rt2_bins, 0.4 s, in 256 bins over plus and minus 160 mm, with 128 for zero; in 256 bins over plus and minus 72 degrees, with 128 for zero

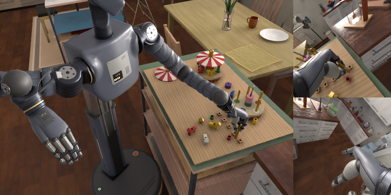R 304 -408 1329, 0 0 -100, 100 0 0, 96, tips 15 -12 123, 21 106 124, 4 106 125, -13 107 122, -28 104 102. L 600 289 965, 13 -11 -98, -65 -76 0, 0, tips 15 -36 124, 16 -56 126, 7 -44 69, -10 -40 60, -21 -40 55. Base. Camera 796 -569 1903, -51 54 -67, 76 65 -5

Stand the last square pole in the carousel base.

0 128 128 128 128 128 128 0 128 128 128 128 128 128 128 128 128 128 128 128 128 128 128 112 185 146 128 128 151 255 128 128 128 128 128 128 128 128 126 128 127 127 128 127 127 128 128 128
